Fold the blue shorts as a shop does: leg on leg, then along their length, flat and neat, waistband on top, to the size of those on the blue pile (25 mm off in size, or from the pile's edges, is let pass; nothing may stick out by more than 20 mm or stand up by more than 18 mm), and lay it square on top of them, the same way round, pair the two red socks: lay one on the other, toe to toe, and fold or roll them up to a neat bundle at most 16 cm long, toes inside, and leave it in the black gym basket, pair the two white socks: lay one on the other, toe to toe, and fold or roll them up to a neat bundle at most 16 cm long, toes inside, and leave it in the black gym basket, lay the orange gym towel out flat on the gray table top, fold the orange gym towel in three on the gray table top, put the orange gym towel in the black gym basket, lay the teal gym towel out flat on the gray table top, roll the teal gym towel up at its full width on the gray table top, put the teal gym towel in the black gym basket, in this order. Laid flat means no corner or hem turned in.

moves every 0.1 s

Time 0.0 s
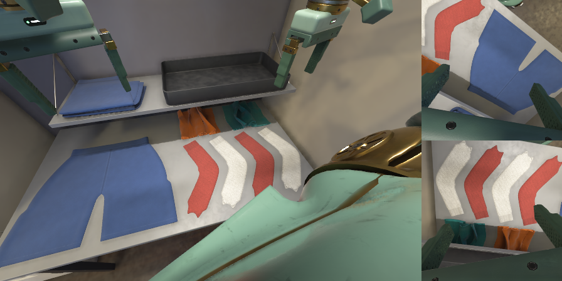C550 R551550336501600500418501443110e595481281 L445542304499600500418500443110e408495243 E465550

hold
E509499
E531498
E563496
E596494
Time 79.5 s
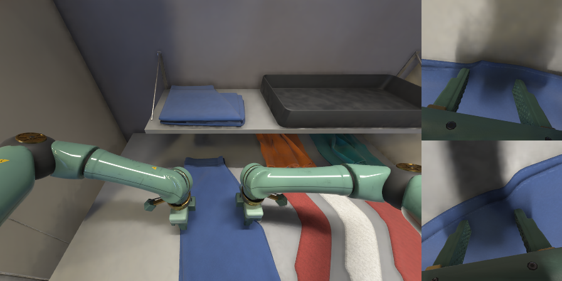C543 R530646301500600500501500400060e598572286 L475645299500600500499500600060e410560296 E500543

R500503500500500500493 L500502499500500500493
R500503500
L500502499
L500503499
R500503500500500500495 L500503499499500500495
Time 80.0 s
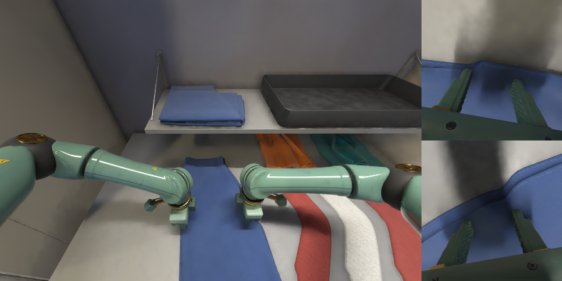C543 R530646301500600500501500400054e598572286 L475645299500600501499499600053e410560296 E500543

hold
R501502500500500500493 L499502499499500500494
hold
R500503500500500499495 L500502498499500500495
hold
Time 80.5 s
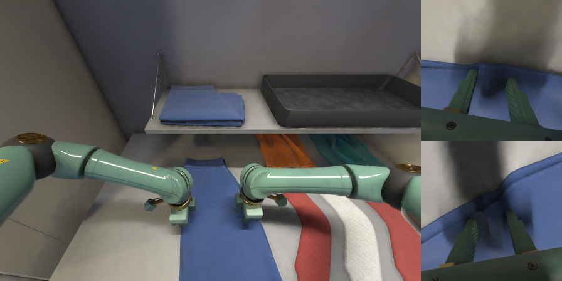C543 R530646301500600500501500400039e597572286 L475645299500600501500499600040e410560296 E500543

R501502499500500500494 L500503499499500500494
hold
R501503500500501500494 L499502498499500500494
hold
R501502500500500500494 L500503499499500500494
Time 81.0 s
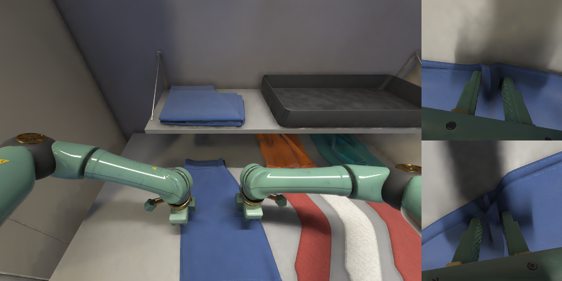C543 R530646301499600500501500400029e598572286 L475645299501600501500499600029e410560296 E500543

hold
R500503499500500499494 L499502498499500500494
hold
R501503499500500500493 L499503499500500500493
hold
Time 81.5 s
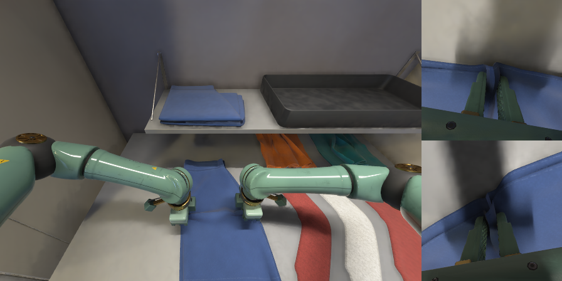C543 R530646301500600500501500400015e598572286 L476645299501600501500499600016e410560296 E500543

R501503499500500500494 L500502499499500501493
hold
R501503500499500499494 L499503500
hold
R501503500500500500495 L499503500500500500494
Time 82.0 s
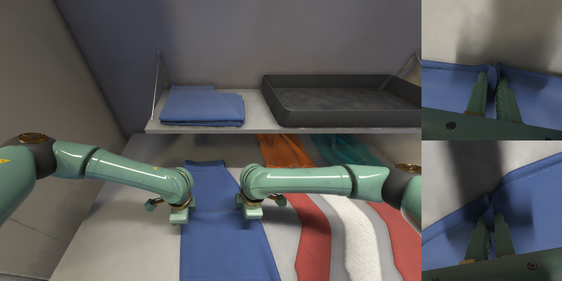C543 R530646301500600500501500400009e598572286 L476645299500600500500500600013e410560296 E500543

R501503500500500500495
hold
L499502500
hold
L500503500
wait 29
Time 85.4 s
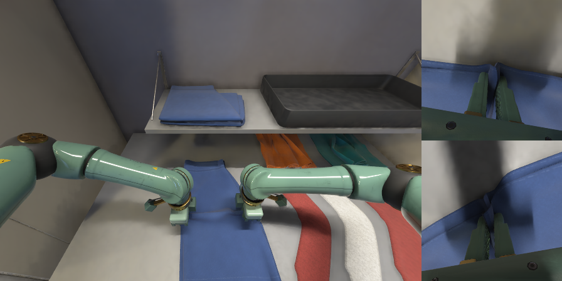C543 R530646301499600500501500400008e598572286 L476645299500600500499500600012e410560296 E500543

R501497500 L499497500
R501491500 L499492500
R500486500 L500486501
R500482499 L500482500
R500480499 L500480500
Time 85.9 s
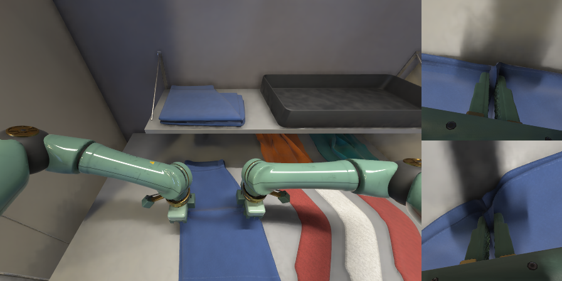C543 R530639301500600500501500400008e599569286 L475638299500600500499500600009e409556296 E500543

R500478499 L500479500
R500477499 L500477500
R500476499500500499500 L500476500
R501477499 L500477499
R501478500 L500478500
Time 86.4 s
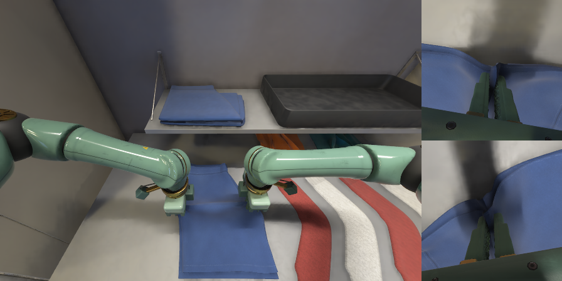C543 R530627300500600500501500400008e600561289 L475626299500600500499500600009e408547297 E500543

R500480500 L500480500
R500481499 L500482500
R500484499 L500485499
R500487499 L500487499
R500492499 L500492500
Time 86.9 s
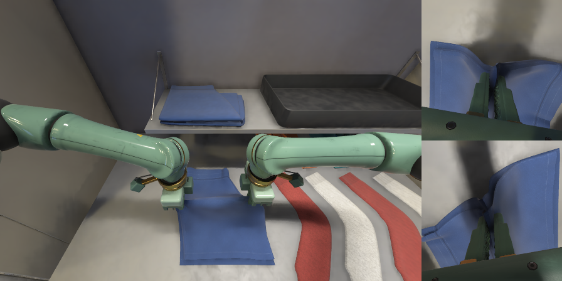C543 R530618300500600500501500400008e600554290 L475617299500600500499500600009e407540296 E500543

hold
hold
R500500500 L500500499
hold
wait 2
R500494500 L500495500
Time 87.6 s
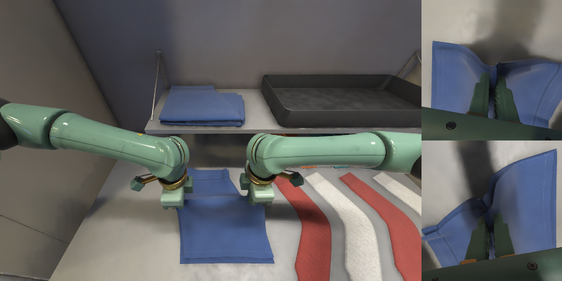C543 R530618300500600500501500400008e600554290 L475617299500600500499500600009e407540296 E500543

R500489500501500500500 L500489500501500500500
R500487500502500500500 L499486501502500500500
R500486500502500500500 L499486501502500500500
R499485500502500500500 L500486500502499500500
R499485500 L500485501502499500500
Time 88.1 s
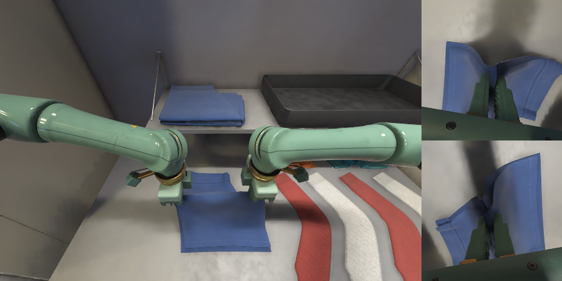C543 R530611301500600503501503400008e601549290 L475611300500600503499497600009e406535296 E500543

R499484501502500500500 L499484501502500500500
R499483501502500500500 L499484501502500500500
R500483501502500500500 L499483502502500500500
R500482501502500500500 L499482502502500501500
R499482501503500500500 L500482502503500501500
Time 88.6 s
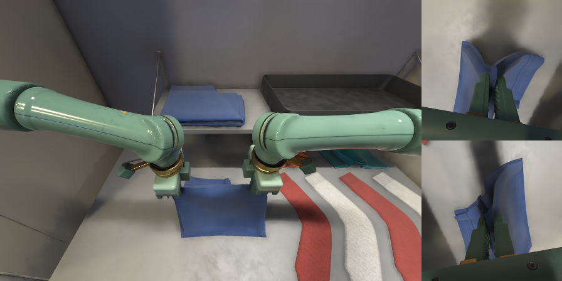C543 R529602302500600507501507400008e601542290 L475601301500600507499493600009e405528294 E500543

R499481501503500499500 L500481502503500500500
R499480502503500499500 L499480503503500500500
R499479502502500500500 L498480503503500500500
R499479502502500500500 L499480503503500500500
R499478503503500500500 L499478503503500500500
